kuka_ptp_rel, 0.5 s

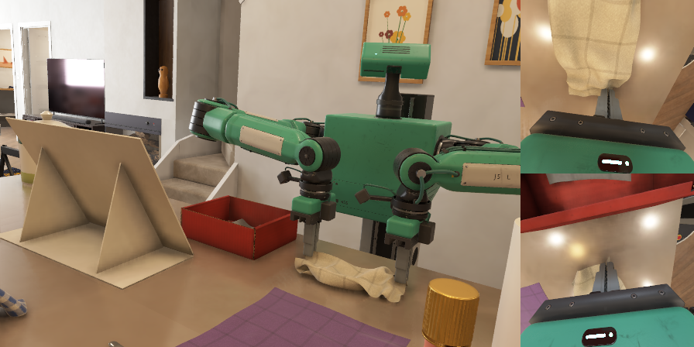R joints 102 16 -98 99 -80 84 -7, 532 23 944, 1 -1 -100, -100 2 -1, 2. L joints 102 50 -98 113 97 -88 -28, 528 221 944, 0 0 -100, -100 2 0, 2. Torso joints 552. Base. Camera 1329 427 1286, -81 -55 -20, -57 82 6

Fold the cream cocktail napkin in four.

R: PTP_REL {A1 2.10, A2 0.45, A3 1.97, A4 -1.09, A5 2.39, A6 2.55, A7 -1.30}
R: GRIP(0.0)
L: PTP_REL {A1 2.11, A2 -0.08, A3 2.00, A4 -1.85, A5 2.65, A6 -3.06, A7 -1.49}
L: GRIP(0.0)
